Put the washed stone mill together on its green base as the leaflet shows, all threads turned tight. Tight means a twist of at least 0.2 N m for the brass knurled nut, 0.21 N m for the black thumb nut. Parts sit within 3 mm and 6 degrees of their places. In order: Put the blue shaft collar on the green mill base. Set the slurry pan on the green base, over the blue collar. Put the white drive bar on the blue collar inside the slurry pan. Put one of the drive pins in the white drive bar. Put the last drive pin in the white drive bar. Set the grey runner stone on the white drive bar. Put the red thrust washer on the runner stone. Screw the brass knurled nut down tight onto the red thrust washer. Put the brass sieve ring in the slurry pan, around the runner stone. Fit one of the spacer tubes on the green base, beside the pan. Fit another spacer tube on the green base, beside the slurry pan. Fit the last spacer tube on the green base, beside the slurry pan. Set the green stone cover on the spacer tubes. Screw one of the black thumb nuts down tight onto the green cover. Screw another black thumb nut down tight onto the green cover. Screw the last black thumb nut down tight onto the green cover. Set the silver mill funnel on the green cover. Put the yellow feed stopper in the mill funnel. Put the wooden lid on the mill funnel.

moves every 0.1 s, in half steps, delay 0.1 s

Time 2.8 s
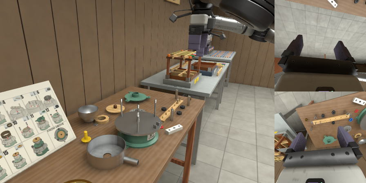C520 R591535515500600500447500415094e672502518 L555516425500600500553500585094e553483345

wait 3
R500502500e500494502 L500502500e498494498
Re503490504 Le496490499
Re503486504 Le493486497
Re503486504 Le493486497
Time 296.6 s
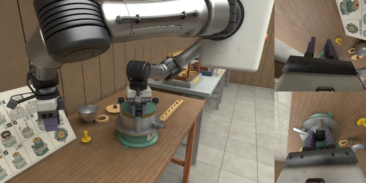C520 R499582419500600501400500494029e542552487 L426579388500600500476500597030e472497330

hold
R498500500498500502510
hold
hold
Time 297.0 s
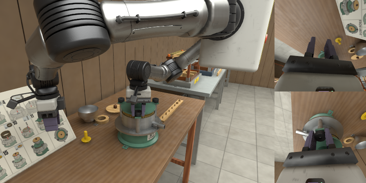C520 R499582419499600501400500498031e542552487 L426579388500600500476500597030e472497330

hold
R502500500498498502500
R502500500498478502500
R500500500500450500500e483478516
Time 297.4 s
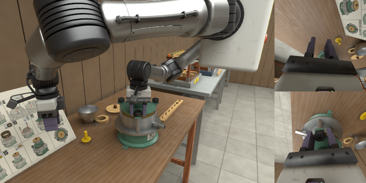C520 R499582419498600499400498492039e542552488 L426579388500600500476500597030e472497330

R498500500502422500500
R498500500502400500500
R502500500502390500500
R502500500502386500500e471454520
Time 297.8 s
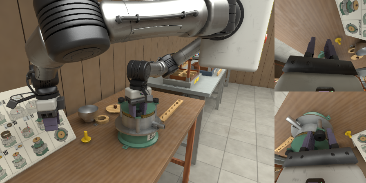C520 R499582419498600500428499431039e536545492 L426579388500600500476500597030e472497330

R500500500502386500500
R498498500502386500500
R500500500502386500500
R500500500500386500500
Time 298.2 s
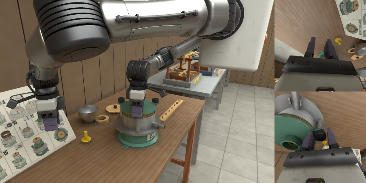C520 R499582419498600500505500400039e531535495 L426579388500600500476500597030e472497330

R500500500500386500500e479458508
R500498500502386502500
R500498500502386502500
R502500500502386500500
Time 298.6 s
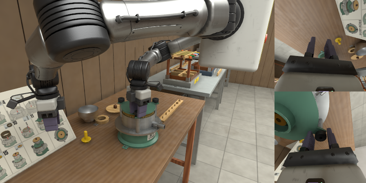C520 R499582419498600499578501437039e527527496 L426579388500600500476500597030e472497330

R500500500502386500500
R500500500502388500500
R498500500502386502500
R500500500502386502500e487466497
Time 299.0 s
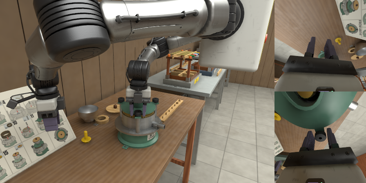C520 R499582419498600500599502516039e525521496 L426579388500600500476500597030e472497330

R500500500502386500500
R500498500502386500500
R500500500502386500500
R500500500502388502500
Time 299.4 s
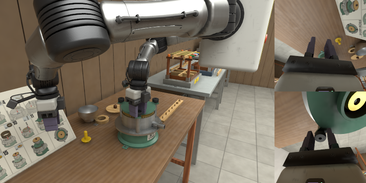C520 R499582419499600500553501585039e523515495 L426579388500600500476500597030e472497330

R500500500502402502500
R500500500502422500461e495480495
R500500500500454500500
R500500500500482500500
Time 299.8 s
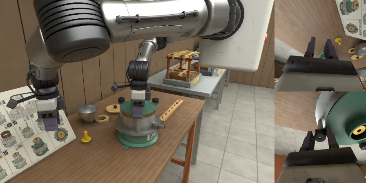C520 R499582419498600500499500600039e522511494 L426579388500600500476500597030e472497330

R500500500
hold
hold
R500500500500502500500
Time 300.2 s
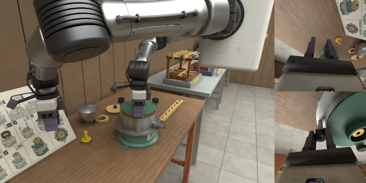C520 R499582419498600500498500600029e522511494 L426579388500600500476500597030e472497330

R500500500500522500500
R500500500498550500500
R500500500498578500500
R500500500498600500500
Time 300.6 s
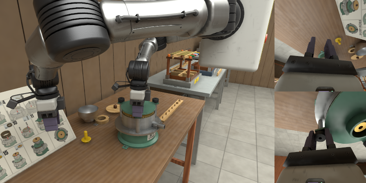C520 R499582419498600500531500595029e522514494 L426579388500600500476500597030e472497330

R500500500496612501500e505518505
R500500500496614501500
R500500500496614501500
R500500500494614501500
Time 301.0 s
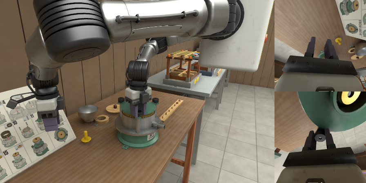C520 R499582419499600501591500541029e524518495 L426579388500600500476500597030e472497330

R500500500495614503500
R498500500496614503500
R498500500496614503500
R498500500496614503500e513528503
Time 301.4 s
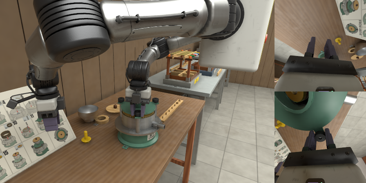C520 R499582419499600501591501459029e526526495 L426579388500600500476500597030e472497330

R498500500496614503500
R498500500496614503500
R498500500496614503500
R498500500496614501500e518536496
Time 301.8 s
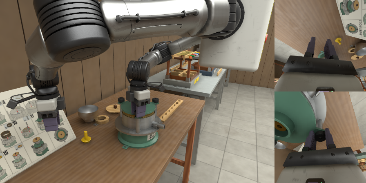C520 R499582419499600500530501405029e530533495 L426579388500600500476500597030e472497330

R498500500496614501500
R498500500496614501500
R498500500496614501500
R498500500496614503500e525540491
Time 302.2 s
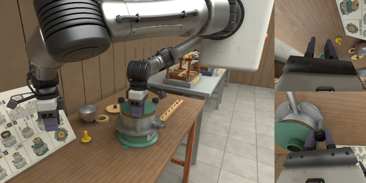C520 R499582419499600501449500414029e534541492 L426579388500600500476500597030e472497330

R498500500496616503500
R498500500496612503500
R498500500496598503500
R498500500496578503500e520526490
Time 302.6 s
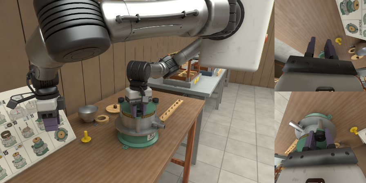C520 R499582419500600501403500477029e540549488 L426579388500600500476500597030e472497330

R498498500496546503500
hold
hold
R498498500498500502510
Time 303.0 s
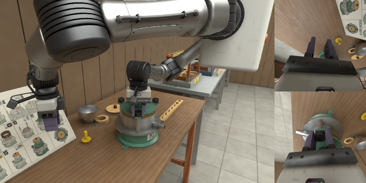C520 R499582419500600501400500498029e541551487 L426579388500600500476500597030e472497330

hold
hold
hold
R502502500498496502500
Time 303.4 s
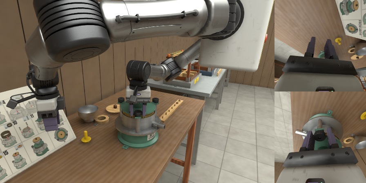C520 R499582419499600500400499498039e541551488 L426579388500600500476500597030e472497330

R502502500498476502500
R500500500500450500500
R498498500502422500500
R500500500502400500500e471460520
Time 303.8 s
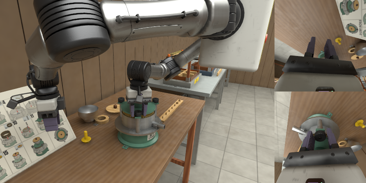C520 R499582419498600500406498465039e539548490 L426579388500600500476500597030e472497330

R500500500502390500500
R500500502502388500500
R500500500502386500500
R500500500502386500500e476458513
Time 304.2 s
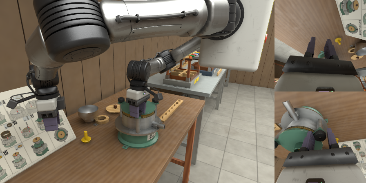C520 R499582419498600500463499407039e533539494 L426579388500600500476500597030e472497330

R500498500502386500500
R500498500502386500500
R500500500502386500500
R500500500500386500500e483462508
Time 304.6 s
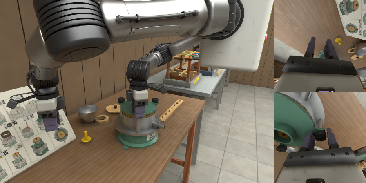C520 R499582419498600500545501411039e529531495 L426579388500600500476500597030e472497330

R500500500502386500500
R500500500502386502500
R500500498502386500500
R500500500502386500500
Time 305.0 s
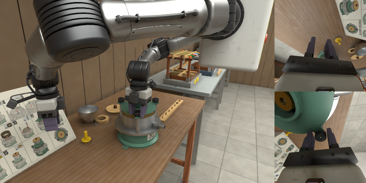C520 R499582419498600500597502475039e526524496 L426579388500600500476500597030e472497330

R500500500502386500500e487466499
R500498500502386502500
R500498500502386502500
R500500500502386500500
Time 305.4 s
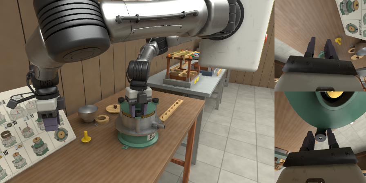C520 R499582419498600500583502555039e523517495 L426579388500600500476500597030e472497330

R500500500502386500500
R500500500502388500500
R500500500502402500500e493474493
R500500500500424500461
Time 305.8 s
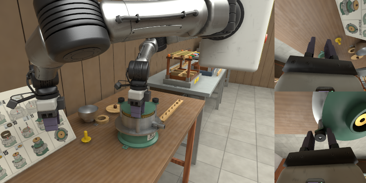C520 R499582419498600500518500598039e522512494 L426579388500600500476500597030e472497330

R500500500500454500500
R500500502500482500500
hold
hold
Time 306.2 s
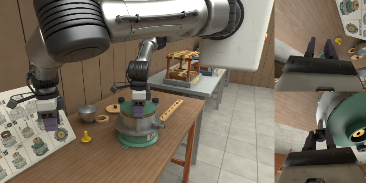C520 R499582419498600499498501600029e522511494 L426579388500600500476500597030e472497330

hold
hold
R500500500500522500500
R500500502500550500500
R500500500500580500500
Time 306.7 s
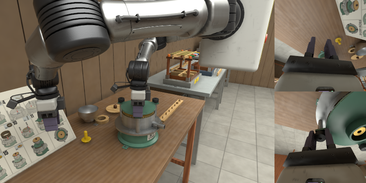C520 R499582419498600500515501599029e522512494 L426579388500600500476500597030e472497330

R500500500498602500500
R500500500498612500500
R500500500496616501500e507522507
R500500500496616501500
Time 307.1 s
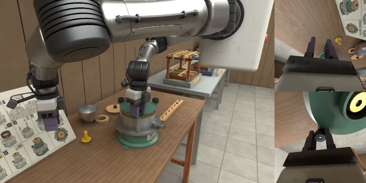C520 R499582419499600501581501558029e523517495 L426579388500600500476500597030e472497330

R500500500496616501500
R500500500494616501500
R500500500495616503500e512530508
R498500500496614503500
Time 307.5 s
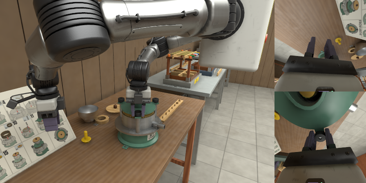C520 R499582419499600500597501477029e525523495 L426579388500600500476500597030e472497330

R498500500496616503500
R498500500496616503500
R498500500496616503500e515532501
R498500500496616503500
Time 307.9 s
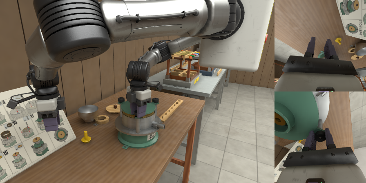C520 R499582419499600500547501412029e529530495 L426579388500600500476500597030e472497330

R498500500496616503500
R498500500496614501500
R498500500496614501500e521536494
R498500500496600501500
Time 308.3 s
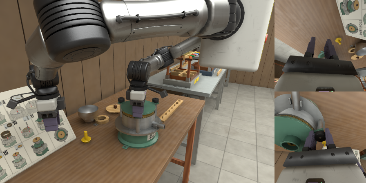C520 R499582419499600501464500407029e533538493 L426579388500600500476500597030e472497330

R498500500496580501500
R498500500496568503500
R498500500496566503500
R498500500496566503500
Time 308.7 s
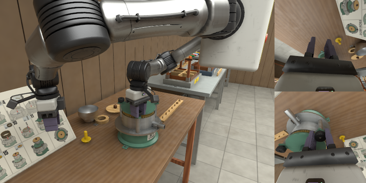C520 R499582419499600501421500439029e536544491 L426579388500600500476500597030e472497330

R498500500496566503500e515522495
R498500502496546503500
R498500502498522502500
hold
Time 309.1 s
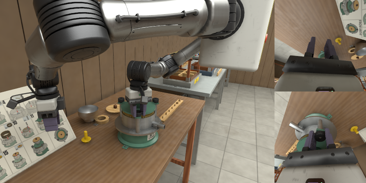C520 R499582419499600500406499465029e538547490 L426579388500600500476500597030e472497330

hold
R498500500498504500510
hold
hold
R500500500
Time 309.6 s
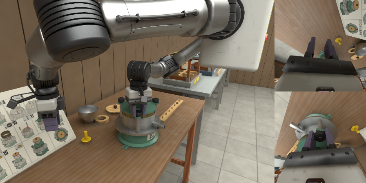C520 R499582419498600500406498466039e538547490 L426579388500600500476500597030e472497330

hold
hold
hold
R500482500
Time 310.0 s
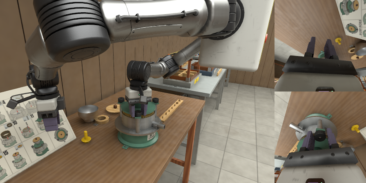C520 R499582419498600499406498467039e539547490 L426579388500600500476500597030e472497330

R500466502500500500503e485480507 L500500502
R500458510e481472518 L502502518
R500458529e481466535 L504504538
R500466561e489466564 L507510566
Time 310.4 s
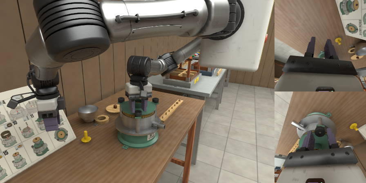C520 R499575420498600499406498467042e535542494 L426579390500600500476500597030e471498333

R500476590e502472587 L510514590
R500484606e507464603 L512514606
R498490611e518466605 L512516610
R498494611e530478596 L511518610
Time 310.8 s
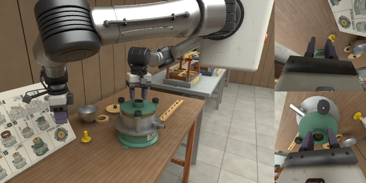C520 R499570439498600499406498467042e537535515 L429582409500600500476500597030e463500347

R501496612e539486590 L512518610
R501500612e544488585 L514520609
R499502613e547486580 L512522610
R498502611 L512522610
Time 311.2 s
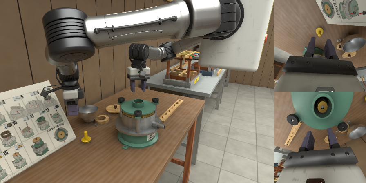C520 R499570463498600499406498467042e546532534 L431586433500600500476500597030e458505368

R498504611 L512524608
R499506613 L511528602
R499506613 L511528592e505522593
R498508611 L509524563
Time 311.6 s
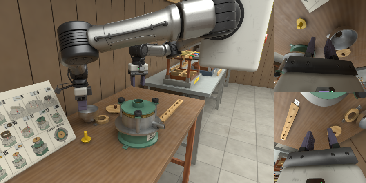C520 R499571488498600499406498467042e558529548 L434592456501600500476500597030e458511388

R498510611 L503518536
R498510609e550480545 L501514514
R500510608e547482537 L499508506
R499512613e547494529 L498504502
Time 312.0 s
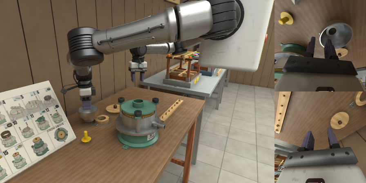C520 R499573511498600499406498467042e569526557 L435596463500600500476500597030e459513394

R498516611 L500504502
R499520604
R499520594
R498520568
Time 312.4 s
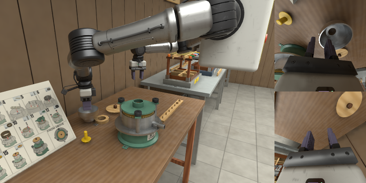C520 R498576535498600499406498467042e577525562 L435596463500600500476500597030e459513394

R498520541
R500514518
hold
hold
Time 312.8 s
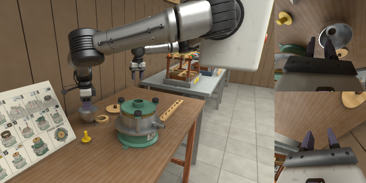C520 R498580543498600499406498467042e578525562 L435596463500600500476500597030e459513394

hold
hold
hold
R500500498
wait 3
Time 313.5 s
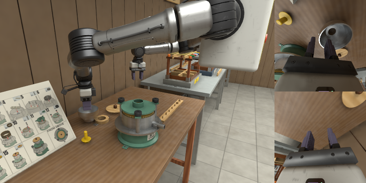C520 R498580543498600499406498467042e578525562 L435596463500600500476500597030e459513394

L502512498
L502526498
L502536498
L502538500500500500470
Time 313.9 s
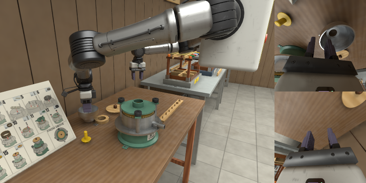C520 R498580543498600499406498467042e578525562 L435601463500600500476500597030e460516395

R500498500 L500536500
L500530500
L500516500
L500504500
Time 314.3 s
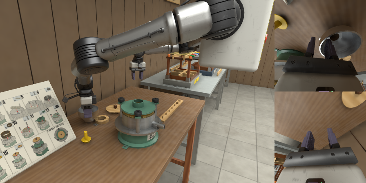C520 R498579543498600499406498467042e578525562 L435607463500600500476500597022e461520397

hold
hold
hold
hold
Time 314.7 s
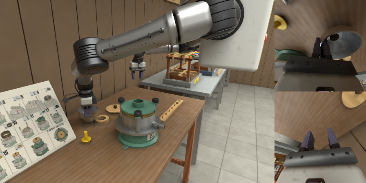C520 R498579543498600499406498467042e578525562 L435607463500600500476500597006e461520397

hold
L500484500
L500464500
L500434500500502500500e484456481
L504412497500504500500e480442473
L513398493500508500500e482436461
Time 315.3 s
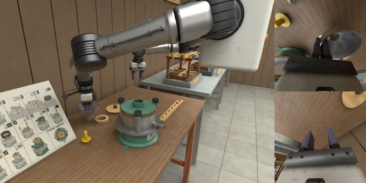C520 R498579543498600499406498467042e578525562 L435597463500600500477500597006e458512393

L524396487500514500500e485440456
L537398480502520500500e488440449
L548404476502526500500e491446449
L559416469500532500500e495448448
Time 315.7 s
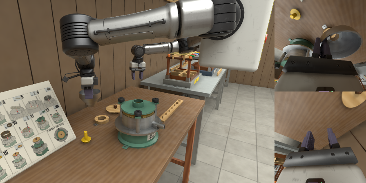C520 R498579543498600499406498467042e578525562 L441576459500600500488500599006e456499383

L566428466500536500500
L570440463500538498500
L570450463500538498500
L570460463500538498500
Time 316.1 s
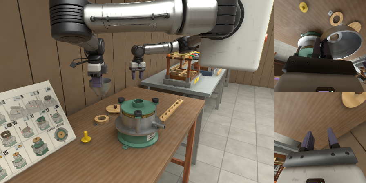C520 R498579543498600499406498467042e578525562 L455561452500600500515500599006e456492372

L570468463502538500500
L572476463502538500500e507482466
L572482463500538498500
L570488463500538498500
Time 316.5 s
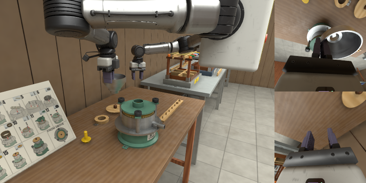C520 R498579542498600499406498467042e578525562 L470555444500600500541500591006e457488365

L568492463500538498500
L568502463500538498500
L565510466502534500500
L546514476502524500500
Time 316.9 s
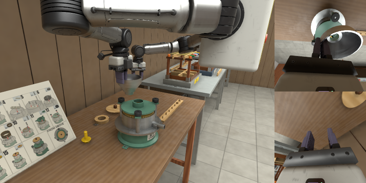C520 R498579543498600499406498467042e578525562 L485555436500600500565500576006e458489361

L526514486500514498500
L509512496500506498500e499502504
L502508500
L500504500
